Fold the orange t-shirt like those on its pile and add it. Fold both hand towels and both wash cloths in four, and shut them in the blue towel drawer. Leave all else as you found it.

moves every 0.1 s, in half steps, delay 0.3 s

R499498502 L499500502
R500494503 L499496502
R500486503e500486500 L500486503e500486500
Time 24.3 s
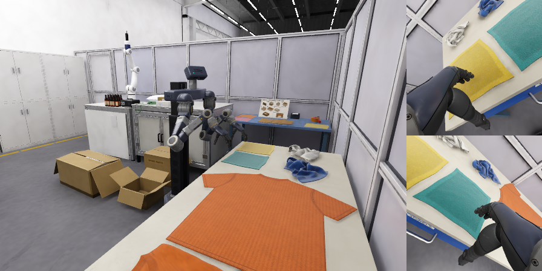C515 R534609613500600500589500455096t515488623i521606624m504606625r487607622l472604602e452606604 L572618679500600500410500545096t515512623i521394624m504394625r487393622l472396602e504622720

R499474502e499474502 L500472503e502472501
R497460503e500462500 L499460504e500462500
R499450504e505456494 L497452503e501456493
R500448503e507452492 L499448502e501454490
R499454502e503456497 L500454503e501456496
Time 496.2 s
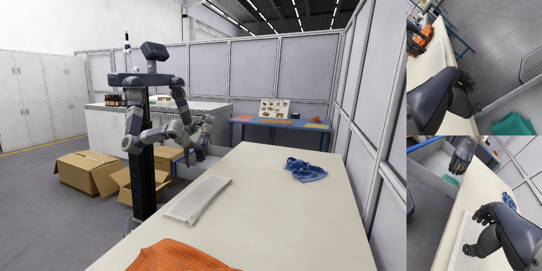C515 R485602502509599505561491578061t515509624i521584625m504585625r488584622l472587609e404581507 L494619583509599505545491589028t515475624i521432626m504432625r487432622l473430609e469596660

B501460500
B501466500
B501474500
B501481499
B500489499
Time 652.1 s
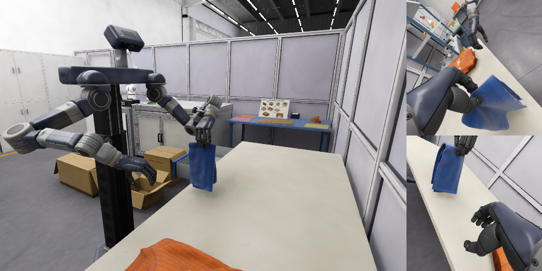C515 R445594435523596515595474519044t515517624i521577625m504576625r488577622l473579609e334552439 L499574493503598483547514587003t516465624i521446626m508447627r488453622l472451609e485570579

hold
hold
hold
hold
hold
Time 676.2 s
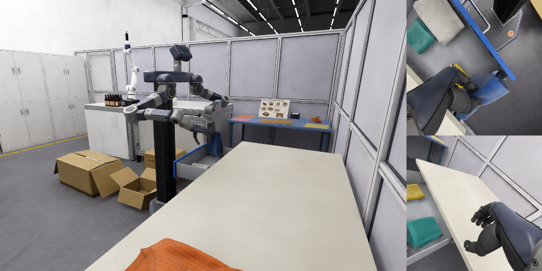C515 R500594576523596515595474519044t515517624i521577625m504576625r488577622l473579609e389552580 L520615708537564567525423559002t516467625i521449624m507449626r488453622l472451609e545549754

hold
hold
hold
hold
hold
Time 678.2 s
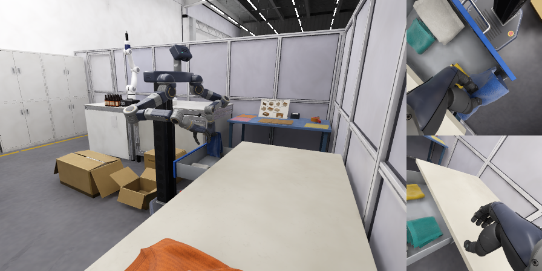C515 R500594576523596515595474519044t515517624i521577625m504576625r488577622l473579609e389552580 L520615708537564567525423559002t516467625i521449624m507449626r488453622l472451609e545549754

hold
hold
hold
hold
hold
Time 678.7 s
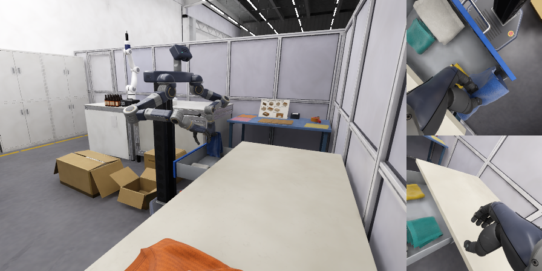C515 R500594576523596515595474519044t515517624i521577625m504576625r488577622l473579609e389552580 L520615708537564567525423559002t516467625i521449624m507449626r488453622l472451609e545549754

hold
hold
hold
L494520492502500499500
L487540480504500498500
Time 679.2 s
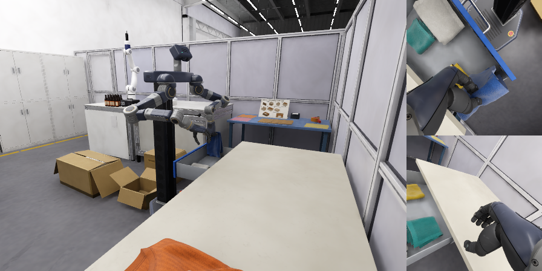C515 R500594576523596515595474519044t515517624i521577625m504576625r488577622l473579609e389552580 L520615708537564567525423559002t516467625i521449624m507449626r488453622l472451609e545549754

L485544474505500497500
L484540472504500495500
L482538469
L481536467501500497500
L480536465501500497500
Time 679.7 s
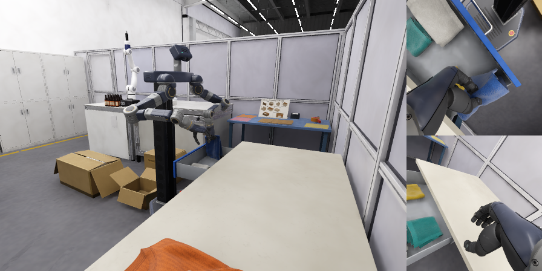C515 R500594576523596515595474519044t515517624i521577625m504576625r488577622l473579609e389552580 L517624702539561569524421556002t515467625i521449624m507449626r488453622l472451609e545557745

L480536465501500497500
L480534465501500497500
L480534465501500497500
L481536467
L481536467499500498500
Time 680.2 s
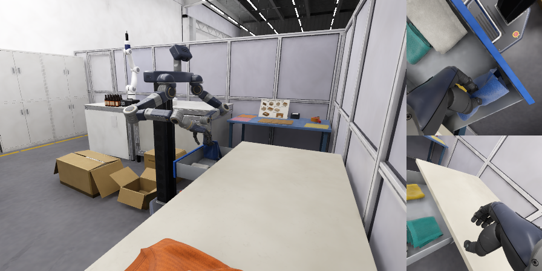C515 R500594576523596515595474519044t515517624i521577625m504576625r488577622l473579609e389552580 L512634693540559571522419555002t515467625i521449624m507449626r488453622l472451609e542567732

L483534466497500499500
L483534466497500499500
L481534467497500499500
L480532465496500500500
L479530464493502499500
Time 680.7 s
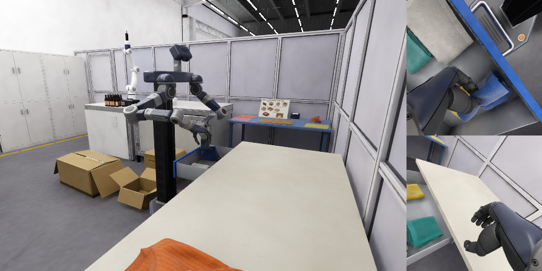C515 R500594575523596515595474519044t515517624i521577625m504576625r488577622l473579609e389552580 L507643683540558571520419555002t515467625i521449624m507449626r488453622l472451609e536574722

L479528464491502500500
L479528464492500502500
L482526464492500502500
L489514479
hold
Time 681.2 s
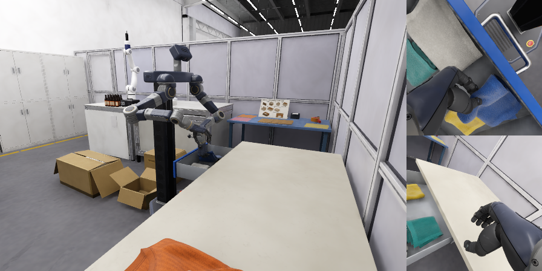C515 R500594575523596515595474519044t515517624i521577625m504576625r488577622l473579609e389552580 L502652672540562567521422559002t515467625i521449624m507449626r488453622l472451609e530578714

L499500503
hold
hold
hold
L495496496e504496491
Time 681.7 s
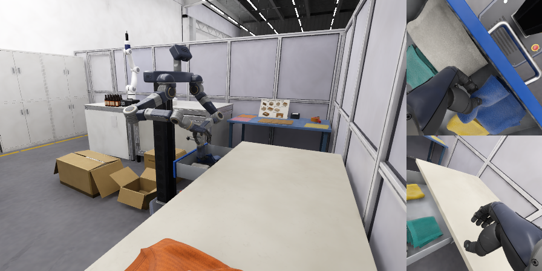C515 R500594576523596515595474519044t515517624i521577625m504576625r488577622l473579609e389552580 L501654669540564566521424561002t515467625i521449624m507449626r488453622l472451609e528579712

L493496490
L494496488
L495494489
L497496495
hold
hold
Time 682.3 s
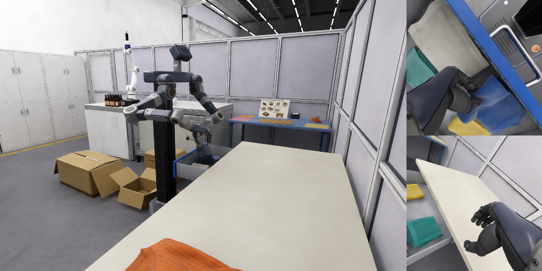C515 R500594575523596515595474519044t515517624i521577625m504576625r488577622l473579609e389552580 L499653667540564566521424561002t515467625i521449624m507449626r488453622l472451609e528579709

hold
Lt504460481m498512494
Lt503470487i499510495m497507496r499495501l499495501
L498498501t500491497i500494500m497495499r500490500l498488501
Lt499506499i500488501m497486500r499478502l500482500
Lt500509499i500484500m499487499r500485500
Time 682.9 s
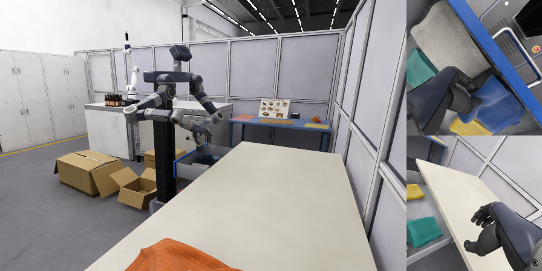C515 R500594575523596515595474519044t515517624i521577625m504576625r488577622l473579609e389552580 L499653666540564566521424561003t516467625i521449624m508449626r487452622l472450610e528579709

Lt500511500i500486500m499486499r500490499l501493499
Lt500505500i500493500m499493500l501495499
Li500499500m500498500
Li500502500l500497500
Lt500499500
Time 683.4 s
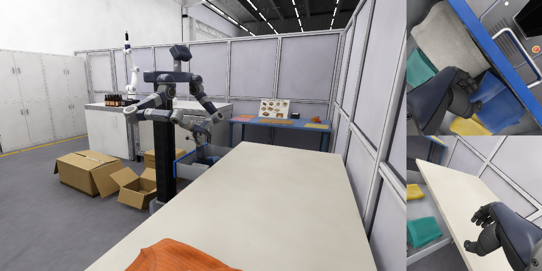C515 R500594575523596515595474519044t515517624i521577625m504576625r488577622l473579609e389552580 L499653666540564566521424561029t515475624i521430625m504431625r487432622l472432609e528579709

hold
L498500501
hold
hold
L500498500
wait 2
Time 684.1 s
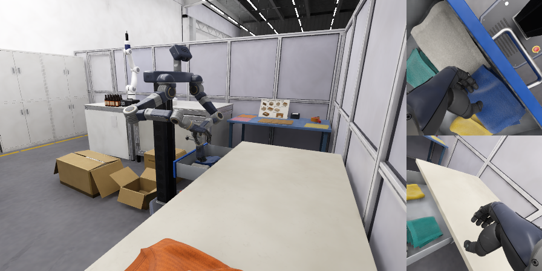C515 R500594575523596515595474519044t515517624i521577625m504576625r488577622l473579609e389552580 L499653666540564566521424561027t515474624i521432625m504432625r487432621l472429609e528579708

L498500501
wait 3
L492488488496500502500
L485478474493502504500
L484472472493502504500
L486472478493500504500
